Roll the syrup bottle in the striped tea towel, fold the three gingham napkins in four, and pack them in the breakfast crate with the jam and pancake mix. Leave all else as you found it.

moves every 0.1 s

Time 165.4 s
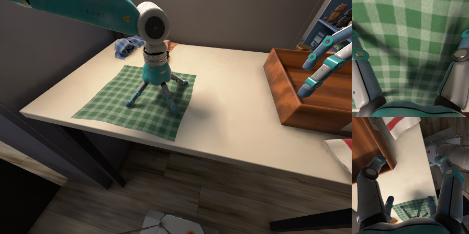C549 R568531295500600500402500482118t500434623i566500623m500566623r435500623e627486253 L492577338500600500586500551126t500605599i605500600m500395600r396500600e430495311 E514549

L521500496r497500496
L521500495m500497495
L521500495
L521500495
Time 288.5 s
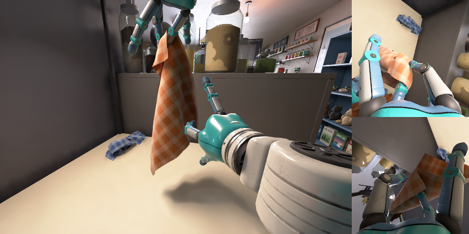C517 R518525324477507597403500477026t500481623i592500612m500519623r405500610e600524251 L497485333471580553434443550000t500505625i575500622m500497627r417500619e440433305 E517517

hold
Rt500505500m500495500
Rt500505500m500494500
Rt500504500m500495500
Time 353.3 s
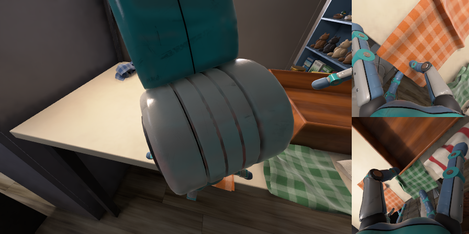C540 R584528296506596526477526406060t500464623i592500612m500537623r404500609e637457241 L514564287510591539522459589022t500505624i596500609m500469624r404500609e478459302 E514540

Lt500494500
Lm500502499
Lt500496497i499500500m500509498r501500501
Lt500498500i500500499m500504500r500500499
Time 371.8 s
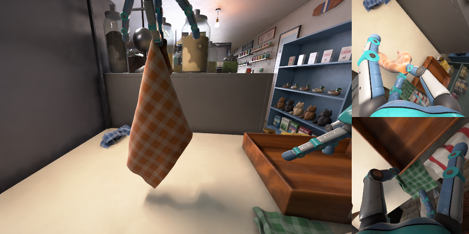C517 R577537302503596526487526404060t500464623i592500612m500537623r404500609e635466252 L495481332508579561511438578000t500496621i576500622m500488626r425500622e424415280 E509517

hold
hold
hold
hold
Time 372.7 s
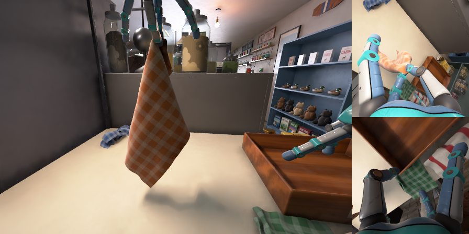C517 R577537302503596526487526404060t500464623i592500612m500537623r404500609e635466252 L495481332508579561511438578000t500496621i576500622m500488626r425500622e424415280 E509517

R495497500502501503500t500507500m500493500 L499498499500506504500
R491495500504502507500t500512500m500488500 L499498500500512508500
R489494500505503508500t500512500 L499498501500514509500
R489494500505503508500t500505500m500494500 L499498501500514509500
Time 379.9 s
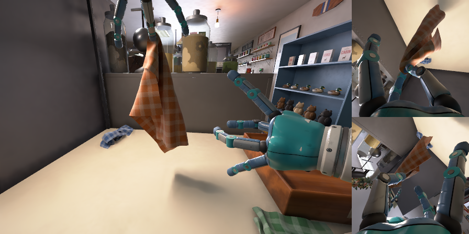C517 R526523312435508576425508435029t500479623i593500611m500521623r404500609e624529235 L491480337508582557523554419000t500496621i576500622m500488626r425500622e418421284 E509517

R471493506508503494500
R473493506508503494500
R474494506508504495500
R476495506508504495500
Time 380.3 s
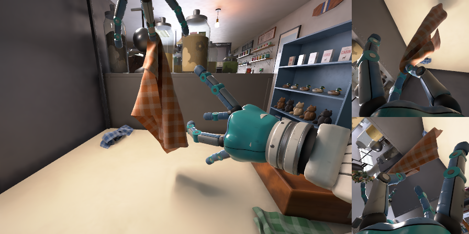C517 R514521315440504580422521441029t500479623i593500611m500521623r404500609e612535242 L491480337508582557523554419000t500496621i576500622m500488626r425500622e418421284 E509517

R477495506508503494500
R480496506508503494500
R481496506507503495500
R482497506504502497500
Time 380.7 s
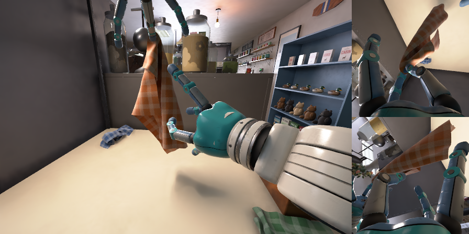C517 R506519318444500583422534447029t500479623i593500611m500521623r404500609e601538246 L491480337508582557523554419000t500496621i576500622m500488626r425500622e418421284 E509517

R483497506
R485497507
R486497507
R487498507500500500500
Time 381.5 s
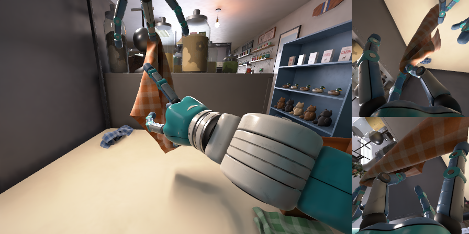C517 R495518324444500583422534447029t500479623i593500611m500521623r404500609e590538253 L491480337508582557523554419000t500496621i576500622m500488626r425500622e418421284 E509517

hold
hold
hold
R500499504
R501499509
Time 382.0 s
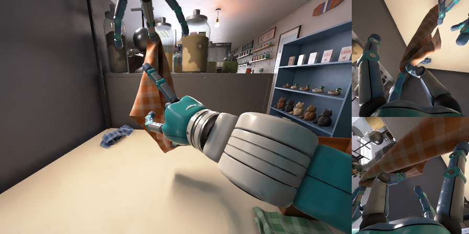C517 R495518325444500583422534447029t500479623i593500611m500521623r404500609e590537254 L491480337508582557523554419000t500496621i576500622m500488626r425500622e418421284 E509517

R501498510
R501498509
R500499508
R499499507
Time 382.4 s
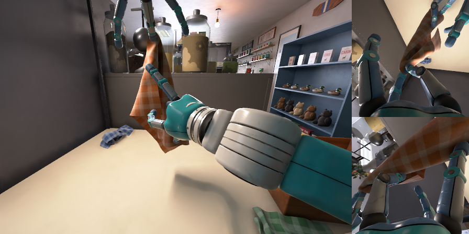C517 R495518329444500583422534447029t500479623i593500611m500521623r404500609e589536256 L491480337508582557523554419000t500496621i576500622m500488626r425500622e418421284 E509517

R499498506
R499498505
R498499504
R497499503
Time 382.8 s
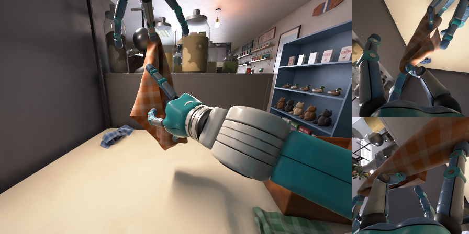C517 R495518332444500583422534447029t500479623i593500611m500521623r404500609e588535257 L491480337508582557523554419000t500496621i576500622m500488626r425500622e418421284 E509517

R495498503
R495498502
R497499501
hold
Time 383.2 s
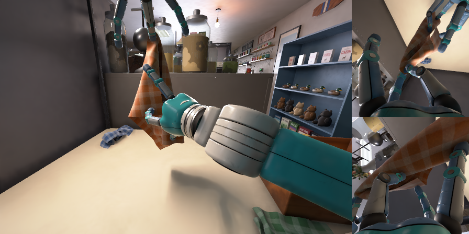C517 R493518333444500583422534447029t500479623i593500611m500521623r404500609e587535258 L491480337508582557523554419000t500496621i576500622m500488626r425500622e418421284 E509517

hold
hold
hold
hold
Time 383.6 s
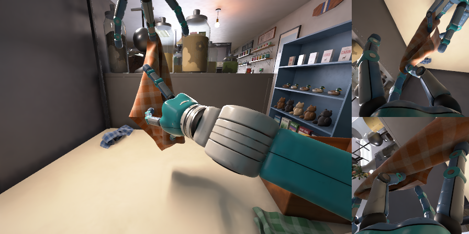C517 R493518333444500583422534447029t500479623i593500611m500521623r404500609e587535258 L491480337508582557523554419000t500496621i576500622m500488626r425500622e418421284 E509517

hold
hold
hold
hold
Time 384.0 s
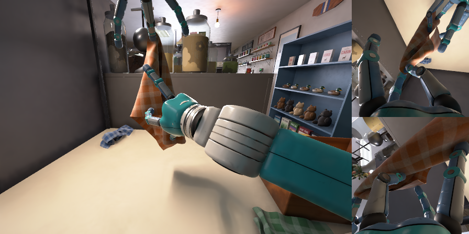C517 R493518333444500583422534447029t500479623i593500611m500521623r404500609e587535258 L491480337508582557523554419000t500496621i576500622m500488626r425500622e418421284 E509517

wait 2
Rt500503500i503500497m500496500
Rt500504500m500495500
Rt500504500m500495500
Rt500504500m500495500
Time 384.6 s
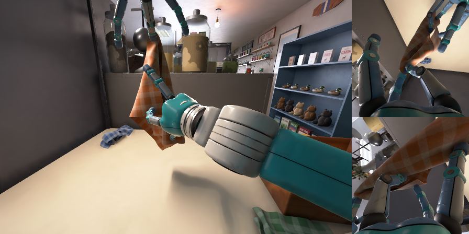C517 R493518333444500583422534447021t500482623i593500611m500517623r404500609e587535258 L491480337508582557523554419000t500496621i576500622m500488626r425500622e418421284 E509517

Rt500504500m500495500
Rt500504500m500495500
Rt500504500m500495500
Rt500504500m500494500
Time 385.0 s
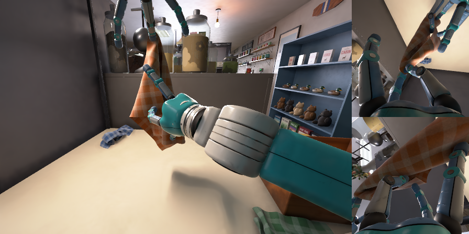C517 R493518333444500583422534447011t500487623i593500611m500512623r404500609e587535258 L491480337508582557523554419000t500496621i576500622m500488626r425500622e418421284 E509517

Rt500504500m500494500
Rt500504500m500494499
Rt500504500m500494499
Rt500504500m500493501
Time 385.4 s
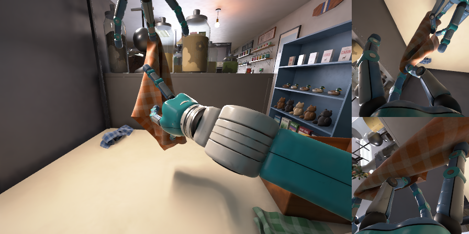C517 R493518333444500583422534447001t500492623i593500611m500506623r404500609e587535258 L491480337508582557523554419000t500496621i576500622m500488626r425500622e418421284 E509517

Rt500505500m500494502
Rt500505500m500493501
Rt500506500
Rt500507499
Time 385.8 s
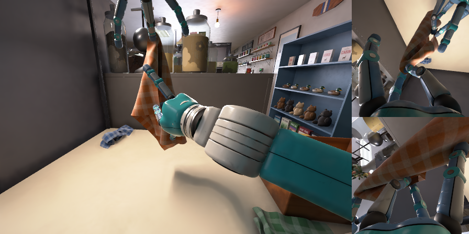C517 R493518333444500583422534447000t500494625i593500611m500505627r404500609e587535258 L491480337508582557523554419000t500496621i576500622m500488626r425500622e418421284 E509517

hold
Rt500510494i502500498m500484492r501500501
Rt500514490i499500500m500475486r505500504
Rt500518488i497500503m500470482
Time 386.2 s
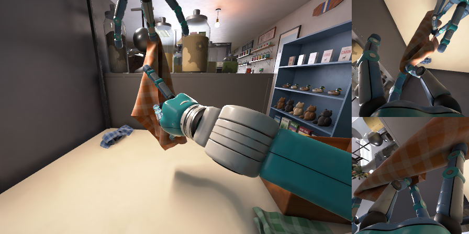C517 R493518333444500583422534447000t500495625i591500613m500503627r406500610e587535258 L491480337508582557523554419000t500496621i576500622m500488626r425500622e418421284 E509517

Ri496500503r505500504
R500498498t500518489i496500503r505500504
Rr505500504
R500499498i496500503r506500504
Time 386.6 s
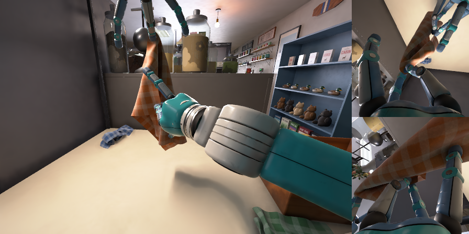C517 R493518333444500583422534447000t500494625i587500616m500502626r412500615e587535258 L491480337508582557523554419000t500496621i576500622m500488626r425500622e418421284 E509517

R500499498i497500502r506500504
Ri498500501r506500504
R500498498r506500503
Rr506500503
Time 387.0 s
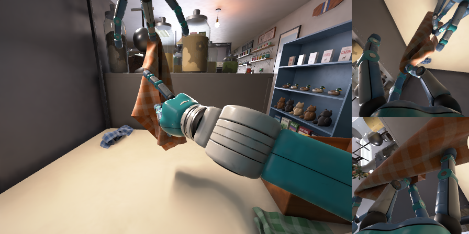C517 R493518333444500583422534447000t500494625i582500620m500502626r419500619e587535258 L491480337508582557523554419000t500496621i576500622m500488626r425500622e418421284 E509517

R501499498
Rr505500502
hold
hold
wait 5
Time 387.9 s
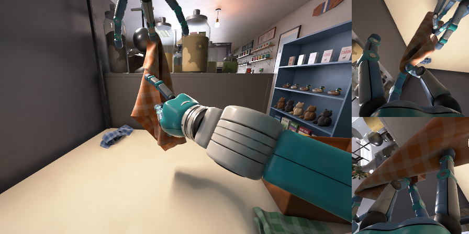C517 R493518332444500583422534447000t500494625i581500620m500502626r425500621e587535258 L491480337508582557523554419000t500496621i576500622m500488626r425500622e418421284 E509517

R506497495496500499500 L497499499500501498500
R512496492492500499500 L494499499500502495500
R514495492490499498500 L493499500500502494500
R514494492490499498500 L494500500500502494500
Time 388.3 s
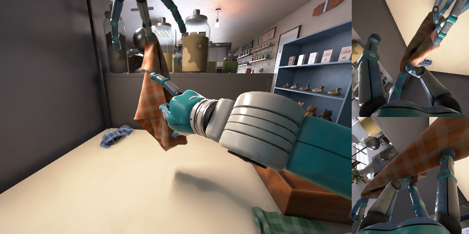C517 R497517330443508582423530444000t500494625i581500620m500502626r425500622e593531260 L489481337513581557525553419000t500496621i576500622m500488626r425500622e414423284 E509517

R514492492489499498500 L495501500499502494500
R514491493489500498500 L495501500499502494500
R514490494490500498500 L494501500500502494500
R513490495490499498500 L494501500500502495500
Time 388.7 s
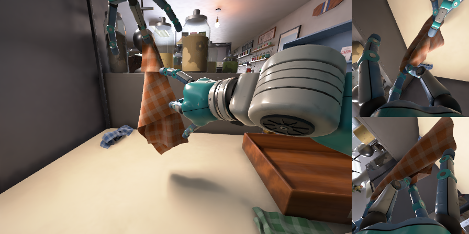C517 R503515327443523579424523439000t500494625i581500620m500502626r425500622e600523264 L487482337522580555527550417000t500496621i576500622m500488626r425500622e407425283 E509517

R513490495490499499500 L496502499500502495500
R514489496490499498500 L497503499500502494500
R514487498492500491500 L496503500499502493500
R514485499495500485500 L496503500498502491500
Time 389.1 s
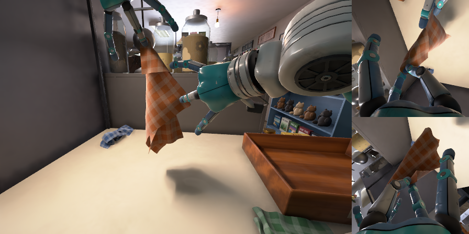C517 R509511326445537575426519436000t500494625i581500620m500502626r425500622e605513268 L486483337531578554529546416000t500495621i576500622m500488626r425500622e402428283 E509517

R514484498497500482500 L496505500498502490500
R515482498497499482500 L497506500498502490500
R515480499496499482500 L498507499498503491500
R515478500496500482500 L497508499498503491500e487510498
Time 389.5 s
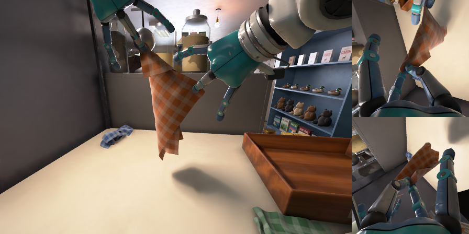C517 R516504326456554572434535434000t500494625i581500620m500502626r425500622e608496274 L485486337544575550532539414000t500495621i576500622m500488626r425500622e395433282 E509517

R513477500497500481500 L497508500498502490500e488510498
R511478499497500482500 L497508500499502490500
R508479499496500482500 L498510500499502491500
R506479500496500483500 L499510500498502491500
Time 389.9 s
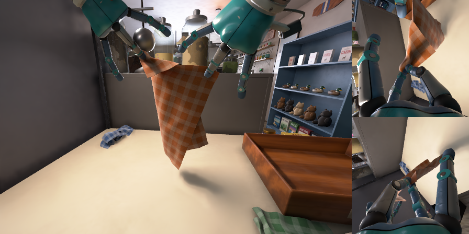C517 R521496326473567569445548432000t500494625i581500620m500502626r425500622e605479278 L484491338555569547534532412000t500495621i576500622m500488626r425500622e390438282 E509517

R503480500497501486500 L500510499498502489500
R502480500498503490500 L502511499499502488500
R501480499498504492500 L506512498500501488500
R501481499498504493500 L509514497500501488500
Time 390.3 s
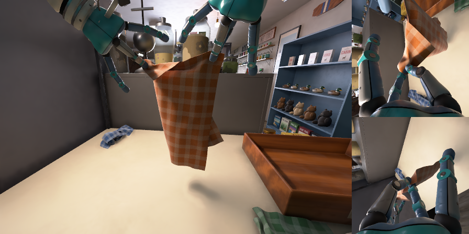C517 R523488326487573567451554431000t500494625i581500620m500502626r425500622e599468281 L486496337567560544537524410000t500495621i576500622m500488626r425500622e387445282 E509517

R501482500498504493500 L511514496500502488500
R501482500498504493500 L511513496500502488500
R500484500498504492500 L511512495500501489500
R499485500499504493500 L511511495500501488500
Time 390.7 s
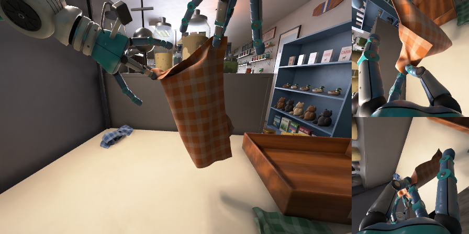C517 R524481326499576565453557432000t500494625i581500620m500502626r425500622e593460281 L491502336578547542538517409000t500495621i576500622m500488626r425500622e385457286 E509517

R499487500499504495500e489481499 L510509496500501488500
R500488499499504496500e492482498 L510508496500501489500
R500489499500505497500e492484498 L510506495500501489500
R500491499500505498500e492485498 L511506495500501489500
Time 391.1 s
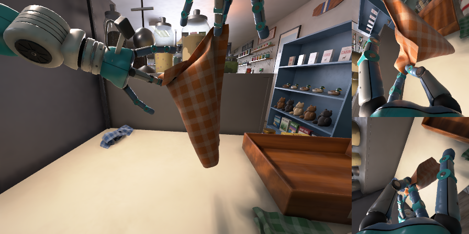C517 R523477326508576564453559435000t500494625i581500620m500502626r425500622e589453281 L496505334585533540539510409000t500495621i576500622m500488626r425500622e383474287 E509517

R500491500500505498500e492485497 L510506495500500489500e501549497
R500492500500504498500e493487497 L509504495500500489500e503549495
R500495500500503498500 L506502497500500493500e502532496
hold
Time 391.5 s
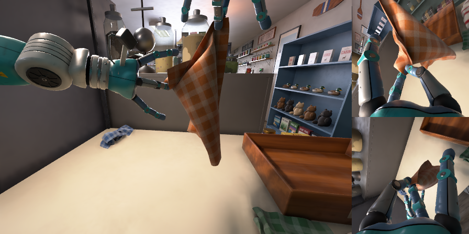C517 R524474327514576563451561438000t500494625i581500620m500502626r425500622e586448280 L500507332589521540540503408000t500495621i576500622m500488626r425500622e384491286 E509517

R500499499
hold
hold
hold
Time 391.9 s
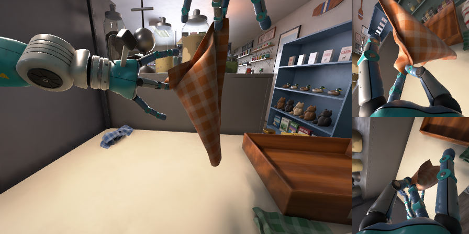C517 R524474327514576563451561438000t500494625i581500620m500502626r425500622e586448280 L500507332589521540540504408000t500495621i576500622m500488626r425500622e384492286 E509517

hold
hold
hold
hold
